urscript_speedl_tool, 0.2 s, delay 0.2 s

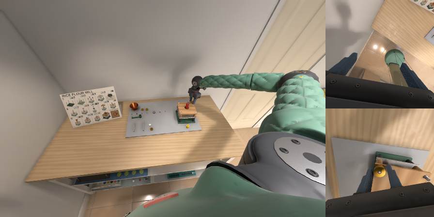R 273 660 752, 0 100 0, 47 0 -88, 35. L -731 180 147, 0 100 0, 90 0 44, 110. Base. Head -26 45. Camera 814, 0 71 71, 100 0 0

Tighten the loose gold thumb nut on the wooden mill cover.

speedl(in_tool([0.000, -0.002, -0.002, 0.00, 0.00, -1.96]), a=5) # right
rq_move(175) # right
speedl(in_tool([0.000, 0.000, 0.000, 0.00, 0.00, 0.00]), a=5) # left
rq_move(0) # left
set_base([0.000, 0.000, 0.00])
set_head([0.00, 0.00])
